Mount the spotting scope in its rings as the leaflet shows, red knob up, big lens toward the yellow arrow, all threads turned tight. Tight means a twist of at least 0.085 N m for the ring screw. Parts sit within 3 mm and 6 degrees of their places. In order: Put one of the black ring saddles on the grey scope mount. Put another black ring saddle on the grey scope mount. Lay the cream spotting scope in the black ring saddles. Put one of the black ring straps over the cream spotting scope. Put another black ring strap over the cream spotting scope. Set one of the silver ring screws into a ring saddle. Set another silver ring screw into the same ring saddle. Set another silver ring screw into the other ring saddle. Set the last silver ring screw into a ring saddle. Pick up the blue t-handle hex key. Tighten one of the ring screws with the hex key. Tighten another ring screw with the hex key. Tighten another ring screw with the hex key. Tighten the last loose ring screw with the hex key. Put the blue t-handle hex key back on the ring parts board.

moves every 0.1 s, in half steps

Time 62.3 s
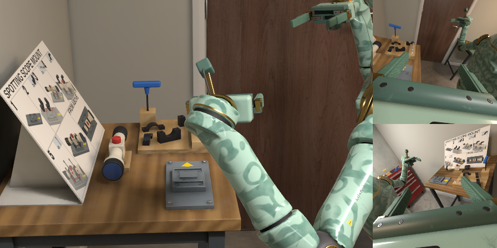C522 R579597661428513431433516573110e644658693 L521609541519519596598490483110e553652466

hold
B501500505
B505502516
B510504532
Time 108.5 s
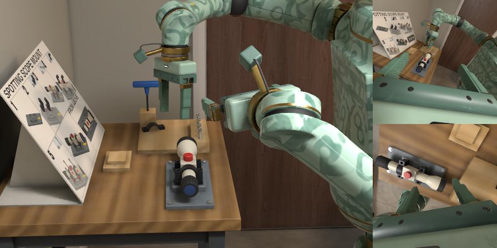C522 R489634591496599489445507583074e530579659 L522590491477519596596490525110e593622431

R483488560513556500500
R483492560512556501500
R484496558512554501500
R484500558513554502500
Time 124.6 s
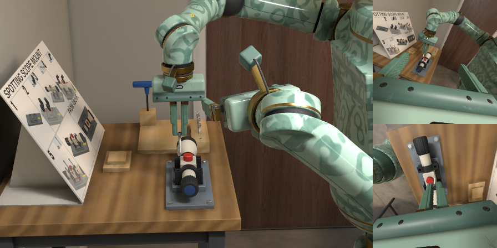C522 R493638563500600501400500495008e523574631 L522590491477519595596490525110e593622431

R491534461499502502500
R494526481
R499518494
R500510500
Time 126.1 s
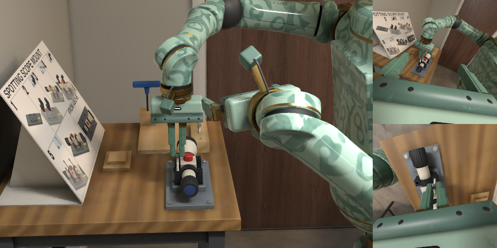C522 R492647559499600500400499496008e521580625 L522590491477519595596490525110e593622431

R502534501
R500530500
R500520500
R503512500
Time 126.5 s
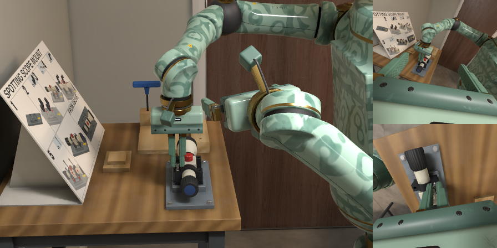C522 R492653559499600500400499496008e521584625 L522590491477519595596490525110e593622431

hold
R500500500
hold
hold
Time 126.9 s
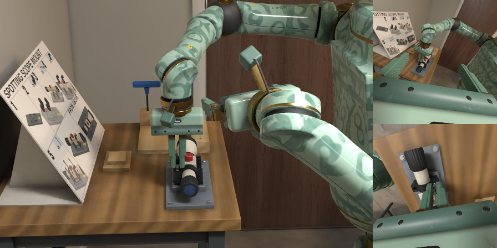C522 R492654559499600500400499496008e521584625 L522590491477519595596490525110e593622431

R502500501500500500510
R502498501500500500509
hold
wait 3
R502490501
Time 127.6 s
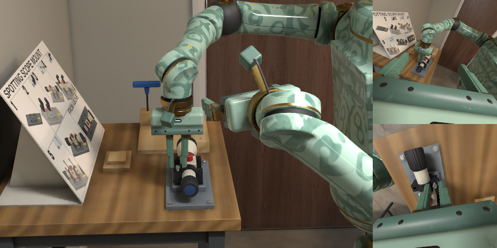C522 R492654559499600500400499496017e521584625 L522590491477519596596490525110e593622431

R502478504
R503456512
R505440524
R507422538
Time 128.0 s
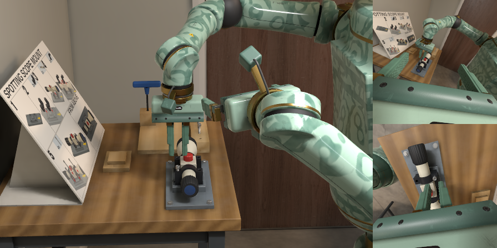C522 R493645562499600500400499496017e522579628 L522590491477519596596490525110e593622431

R510414550
R512410561500502500500
R513412567501502498504
R514418572501502498500
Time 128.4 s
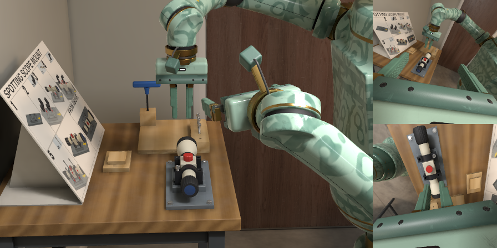C522 R495627574499600499400499497021e526568640 L522590491477519596596490525110e593622431

R516424576
R517440585501502498500
R518460590
R517490595501502498500
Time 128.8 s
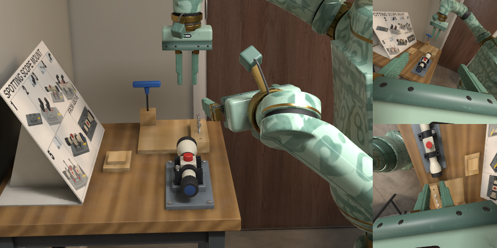C522 R498614591499600499400499498021e534561655 L522590491477519596596490525110e593622431

R515518593501502498503
R516546589
R517564582501502498500
R516578576
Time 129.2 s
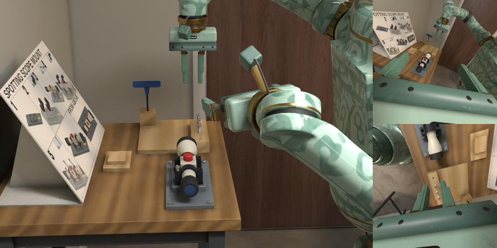C522 R501623610499600499400499499024e542566671 L522590491477519596596490525110e593622431

R513582570501502498500
R514588562
R511586556
R510578544500502500500
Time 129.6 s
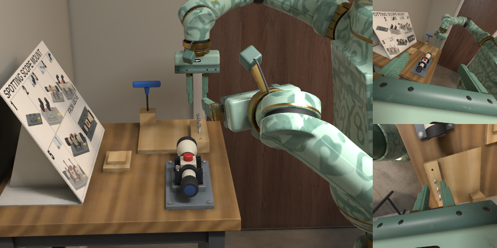C522 R504641624500600500400500500024e548576681 L522590491477519595596490525110e593622431

R508564533
R505544521
R503524510
R500510503
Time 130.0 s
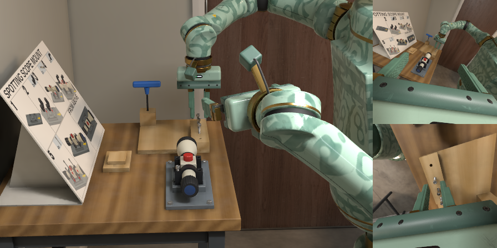C522 R505651629500600500400500501024e550581684 L522590491477519595596490525110e593622431

hold
hold
hold
R501504498
R501510498
